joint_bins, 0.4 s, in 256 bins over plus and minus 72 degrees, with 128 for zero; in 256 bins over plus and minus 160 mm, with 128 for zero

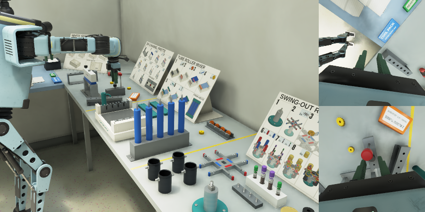R joints 105 32 -102 76 -90 76 -115, 573 -220 901, 0 -1 -100, -36 -93 1, 34. L joints 95 57 -75 118 86 -97 -29, 418 267 993, -1 1 -100, 100 1 -1, 30. Torso joints 469. Base. Camera -666 -1689 1508, 69 61 -38, 66 -75 0

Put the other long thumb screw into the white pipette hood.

124 127 127 125 126 124 127 80 128 128 128 128 128 128 128 70 128 128 128 128
